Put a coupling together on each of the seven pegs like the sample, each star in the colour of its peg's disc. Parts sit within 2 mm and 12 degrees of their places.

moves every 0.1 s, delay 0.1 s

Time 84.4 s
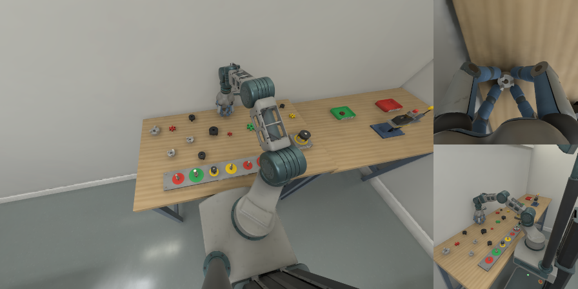C556 R512667426500600500437500422030t500475657i525500657m500525657r475500657e535582360 E488556

R500501500t500507497i488500495m500488495r512500495
Ri490500496m500490496
hold
hold
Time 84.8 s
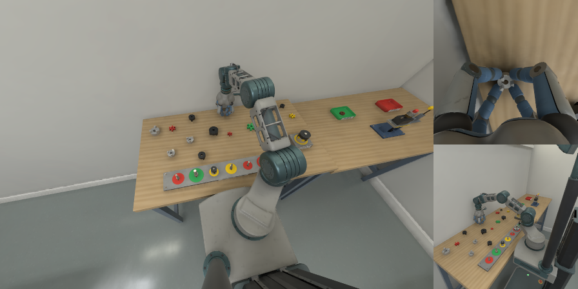C556 R512667426500600500437500422025t500477656i522500656m500522656r478500656e535582360 E488556

R500496500
R500492499
R501486496500503500500
R503480492500508500500
R505471484500515500500
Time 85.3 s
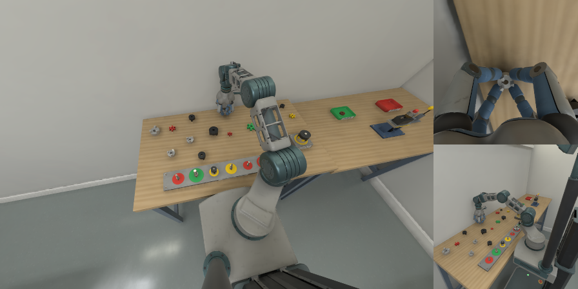C556 R512664425500600500436500423025t500477656i522500656m500522656r478500656e535580359 E488556

R507468475500522500500
R509476467500530500500
R511489461500535500500
R512497459499537500500
